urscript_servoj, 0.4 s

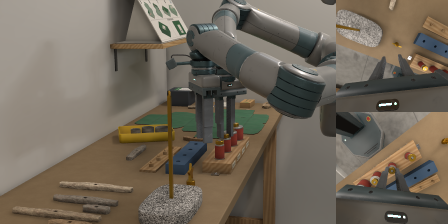R joints 117 -12 -102 98 115 -70 145, 406 203 891, 0 0 -100, 68 74 0, 25. L joints 111 83 -89 125 -75 106 -104, 405 462 943, 0 0 -100, 52 -85 0, 45. Torso joints 557. Base. Camera 47 1859 1290, 31 -93 -19, -95 -31 -2
servoj([2.0384, -0.2058, -1.7847, 1.7087, 2.0021, -1.2255, 2.5340]) # right
rq_move(206) # right
servoj([1.9289, 1.4460, -1.5510, 2.1826, -1.3149, 1.8507, -1.8168]) # left
rq_move(164) # left
set_torso([0.557])
set_base([0.000, 0.000, 0.0000])

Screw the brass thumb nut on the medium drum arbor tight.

servoj([2.0592, -0.2107, -1.8046, 1.7079, 2.0248, -1.2030, 2.6904]) # right
rq_move(176) # right
set_base([0.000, 0.000, -0.0001])
